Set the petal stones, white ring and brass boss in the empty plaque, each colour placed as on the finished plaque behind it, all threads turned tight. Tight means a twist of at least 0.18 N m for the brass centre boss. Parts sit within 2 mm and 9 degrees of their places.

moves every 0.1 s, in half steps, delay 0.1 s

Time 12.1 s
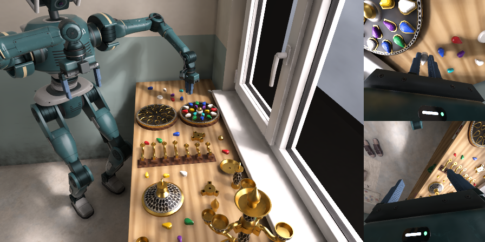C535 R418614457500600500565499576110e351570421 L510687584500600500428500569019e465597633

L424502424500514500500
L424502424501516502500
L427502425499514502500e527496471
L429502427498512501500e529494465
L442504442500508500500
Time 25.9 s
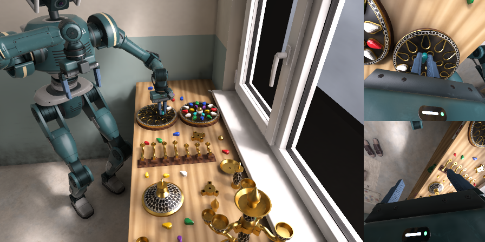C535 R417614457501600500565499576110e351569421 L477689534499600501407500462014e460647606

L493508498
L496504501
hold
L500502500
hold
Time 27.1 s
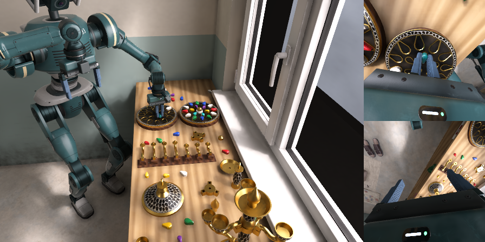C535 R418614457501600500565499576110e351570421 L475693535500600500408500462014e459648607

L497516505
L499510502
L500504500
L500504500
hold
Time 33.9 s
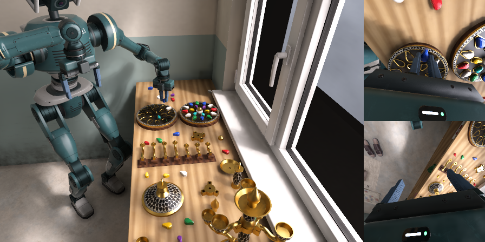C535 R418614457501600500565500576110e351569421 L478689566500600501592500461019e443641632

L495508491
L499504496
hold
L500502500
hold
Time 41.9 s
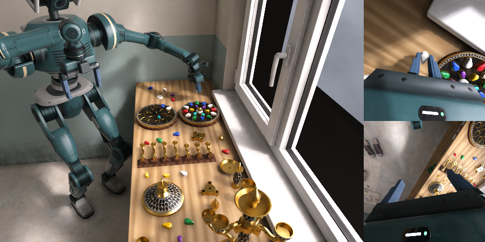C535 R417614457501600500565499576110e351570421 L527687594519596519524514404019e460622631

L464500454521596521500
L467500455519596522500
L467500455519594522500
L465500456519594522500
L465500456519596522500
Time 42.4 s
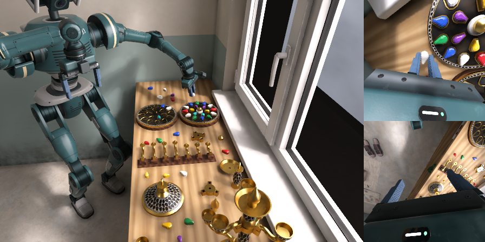C535 R418614457501600500565500576110e351570421 L517687582517596521436527428019e463621629

L467500455517594522500
L464500454517596524500
L465500456517596524500
L465500456517596524500
L467500455515594525500
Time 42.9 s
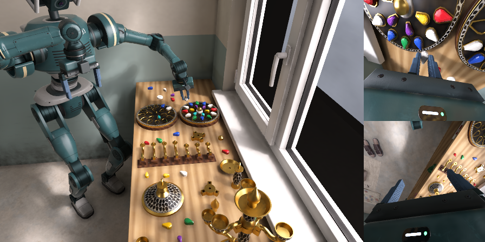C535 R418614457501600500565500576110e351570421 L508687570515596522401513511019e466624623

L467500455515596525500
L465500456515594525500
L464500454515596525500
L465500456513596525500e509518466
L465500456514594527500
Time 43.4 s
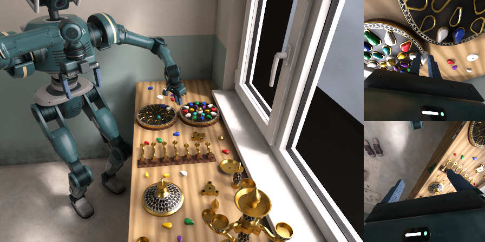C535 R418614457501600500565499576110e351569421 L498687557513596524449485585019e470628615

L464502454513592525500
L461502449511588524500
L460500447510576522500
L462502448508554514500
L468508455505530509500
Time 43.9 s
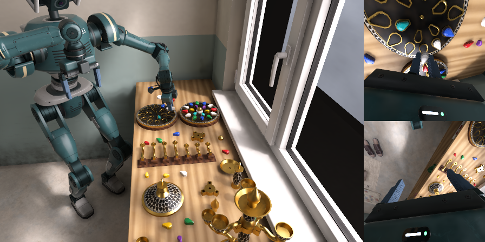C535 R417614457501600500565500576110e351569421 L488687544510596526529472592019e473632603

L483512469501512504500
L495514483
L500510494
L502506499
hold
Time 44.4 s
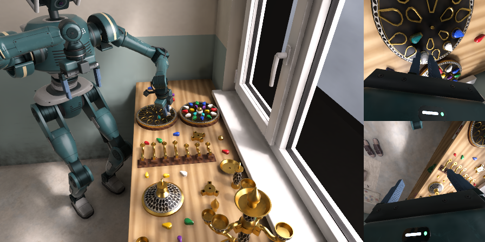C535 R418614457501600500564499576110e351569421 L484690538510596526537472589019e473634598

hold
hold
L506506500
L513514502
L516518504
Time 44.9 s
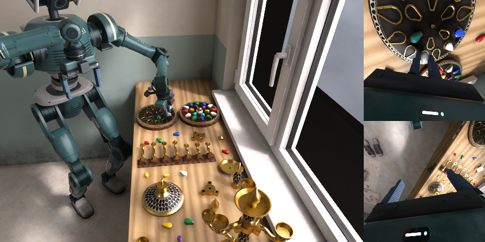C535 R417614457501600500565499576110e351569421 L486692538510596526537472589019e473634598

L513518502
L507514502
L502510499
hold
L500504500
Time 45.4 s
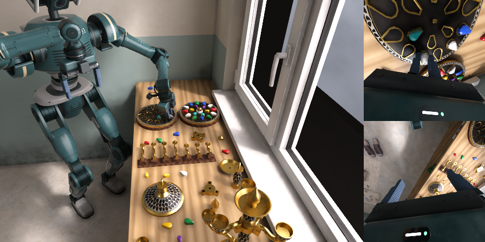C535 R417613457501600500565499576110e351569421 L488695538510596526537472589019e473635598

hold
hold
L500500500
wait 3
R504500491500502500500 L500500500500500500510
R506502477500504500500 L500498500500500500507
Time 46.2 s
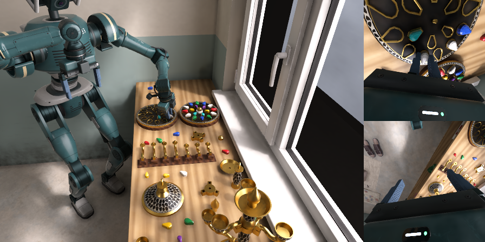C535 R418613456501600500565499576110e351570421 L488695538510596526537472589022e473635598

R510504462500514500500 L502492499
R515504450500522500500 L506480498
R516504446500526500500 L516464498498498501500
R515506444500528500500 L527448492492492502500
R517506443500528500500 L540442487484484502500
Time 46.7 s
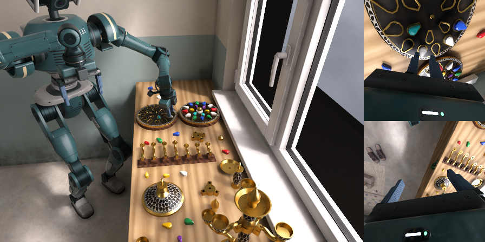C535 R422615443500600501579499562110e350572420 L491687538509597523535475590026e474632599

R518506445498526501500 L549444484476476505500
R516504448498524501500 L557446482473474506500
R516504448500518500500 L559446481475474507500
R511504459500510500500 L553452483481478505500
R507502475 L542464488487486504500
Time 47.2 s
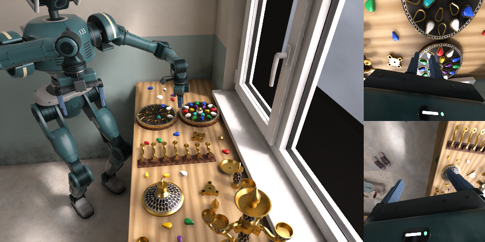C535 R426616429500600501589500546110e352573420 L506672533501600503514497599026e477626600

R503500489 L531474493492494502500
L519484495
L508492498
L502498499
hold
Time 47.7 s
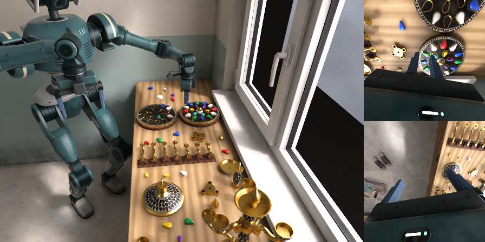C535 R426616427500600500589500546110e352573420 L510668532500600500511500599026e478625598

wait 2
B501498505
B501495513
B502492522
B504489531
B505486539
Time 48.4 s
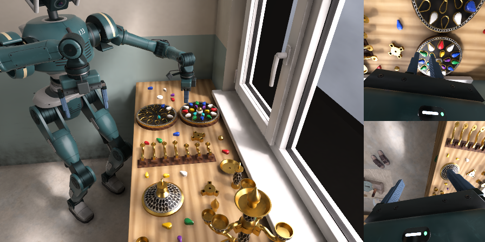C535 R431616428500600500587500550110e358573417 L510668536500600500507500600026e473625602

B506482547
B507480554
B509478560
B509476566
B510474572
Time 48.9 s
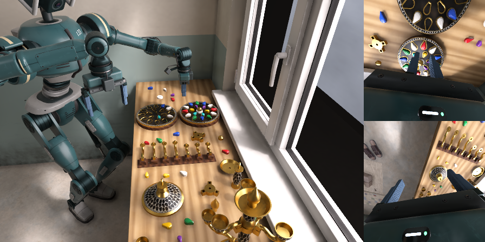C535 R450616434500600500575500566110e383573407 L505668555500600500486500599026e455625613

B510473575
B511472578
B511472579
B512472580
B512471580
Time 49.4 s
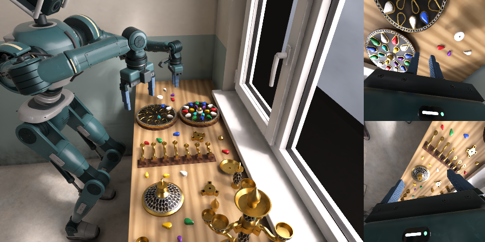C535 R474616448500600500552500585110e418573403 L491668581500600500458500591026e426625622

B511471579
B510472576
B510474573
B510476569
B509478563
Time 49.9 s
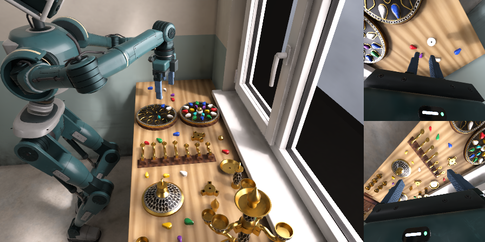C535 R493616469500600500525500597110e452573410 L471668601500600500433500575026e397625621

B507480556
B506482550
B505484542
B504487533
B503491525
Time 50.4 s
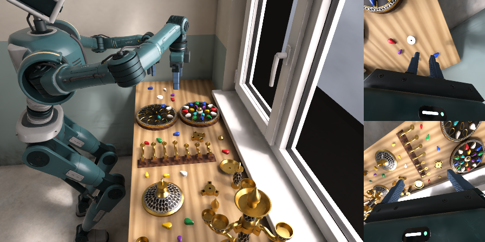C535 R502616485500600500506500600110e471573418 L455668611500600500420500560026e380625617

B502494517
B501497508
hold
hold
hold
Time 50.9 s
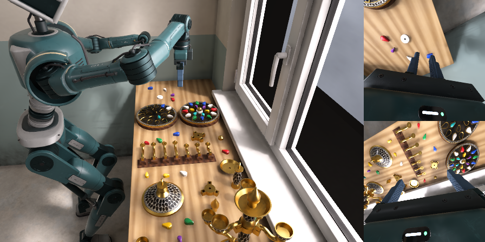C535 R503616489500600500502500600110e475573420 L451668613500600500418500557026e377625616

hold
hold
R500506500e500506500 L500506500e500506500
R500520500e500520500 L500520500e500520500
R500536500e500536500 L500538500e500536500
R500548500e500544500 L500548500e500544500
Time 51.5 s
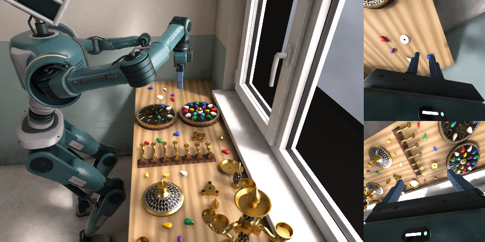C535 R503620489500600500502500600110e475578420 L451673613500600500418500557026e377629615

R500556500e501550498 L500554500e499548498
R500546500e502544499 L500546500e499542498
R500536500e500536500 L500538500e500536500
R500532500e498534501 L500534500e501536502
R500538500e500540500 L498538501e500540500
